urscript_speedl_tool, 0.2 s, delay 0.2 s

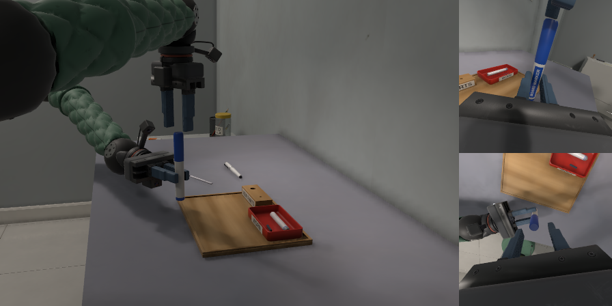R -102 186 921, 1 100 0, 71 -1 -71, 50. L -104 299 926, 71 0 -71, -71 0 -71, 18. Camera 411, 0 26 97, 100 -1 0

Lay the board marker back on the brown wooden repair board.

speedl(in_tool([-0.158, 0.125, -0.023, 0.00, 0.00, 0.00]), a=5) # right
rq_move(139) # right
speedl(in_tool([-0.022, -0.043, 0.031, -0.21, -0.82, 0.21]), a=5) # left
rq_move(255) # left
